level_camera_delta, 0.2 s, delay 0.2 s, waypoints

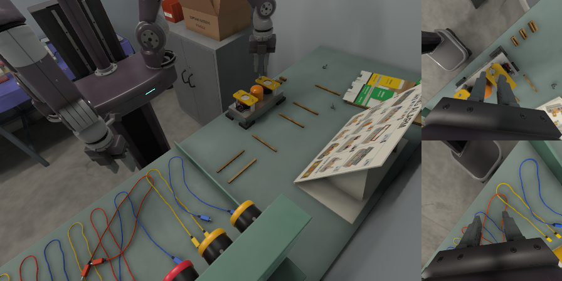R -339 500 353, 1 100 1, 100 -1 1, 46. L 144 468 771, 0 100 0, 98 0 -19, 27. Base. Camera 618, -10 75 65, 99 13 0

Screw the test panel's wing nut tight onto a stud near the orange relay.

R420510430499540501495 L499500500500500500500 B500500500
